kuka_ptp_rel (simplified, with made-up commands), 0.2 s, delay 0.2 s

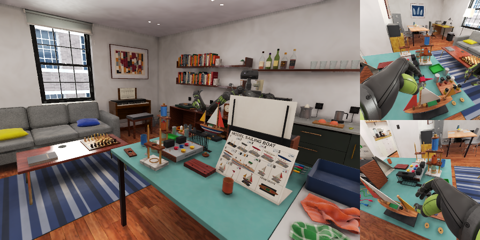R joints -4 44 58 116 83 -99 31, 344 -445 1082, 23 63 -74, 94 -34 0, 18, tips 15 30 124, 23 63 126, 6 63 125, -10 40 66, -22 39 60. L joints 84 5 -66 99 54 -65 84, 440 -212 1170, -11 -63 -77, -93 33 -14, 2, tips 16 -36 124, 17 -61 126, 7 -45 62, -10 -43 56, -22 -42 51. Torso joints 444. Base. Camera 2138 198 1404, -87 -43 -24, -45 89 3

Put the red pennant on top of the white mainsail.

R: GRIP(17.7)
L: PTP_REL {A1 -0.80, A2 0.14, A3 0.77, A4 -0.69, A5 1.43, A6 0.53, A7 -0.03}
L: GRIP(0.1)
